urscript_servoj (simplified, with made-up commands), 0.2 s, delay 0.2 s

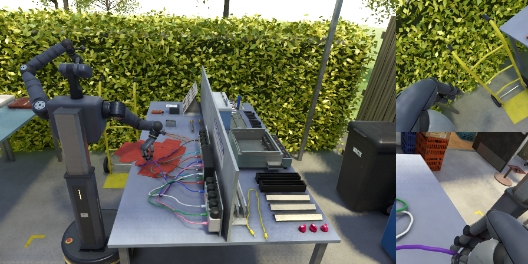R joints 50 13 110 137 89 92 -99, -47 -432 149, -19 -15 -97, -60 80 0, 0, tips 15 39 125, 25 51 125, 5 52 126, -10 43 56, -22 42 51. L joints 129 33 -82 85 91 -99 52, 530 142 589, 0 0 -100, -100 0 0, 96, tips 15 12 123, 21 -106 124, 4 -106 125, -13 -107 122, -28 -104 102. Torso joints 761. Base. Camera -1493 -630 1081, 89 -7 -45, -6 -100 4
right: servoj([0.8763, 0.2253, 1.9199, 2.3830, 1.5550, 1.6104, -1.7352])
right: rq_move(255)
right: set_thumb([0.015, 0.039, 0.125])
right: set_index([0.025, 0.051, 0.125])
right: set_middle([0.005, 0.052, 0.126])
right: set_ring([-0.010, 0.043, 0.056])
right: set_little([-0.022, 0.042, 0.051])
left: servoj([2.2468, 0.5754, -1.4326, 1.4865, 1.5839, -1.7271, 0.9140])
left: rq_move(0)
left: set_thumb([0.015, 0.012, 0.123])
left: set_index([0.021, -0.106, 0.124])
left: set_middle([0.004, -0.106, 0.125])
left: set_ring([-0.013, -0.107, 0.122])
left: set_little([-0.028, -0.104, 0.102])
set_torso([0.761])
set_base([0.000, 0.000, 0.0000])

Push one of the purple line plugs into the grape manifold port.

right: servoj([0.8559, 0.0964, 2.0856, 2.3915, 1.7367, 1.5204, -1.6706])
right: set_thumb([0.017, 0.062, 0.116])
right: set_index([0.021, 0.042, 0.121])
right: set_middle([0.005, 0.040, 0.119])
right: set_ring([-0.010, 0.044, 0.056])
right: set_little([-0.021, 0.042, 0.051])
left: servoj([2.2463, 0.5763, -1.4326, 1.4874, 1.5837, -1.7265, 0.9142])
set_base([0.000, 0.000, 0.0001])
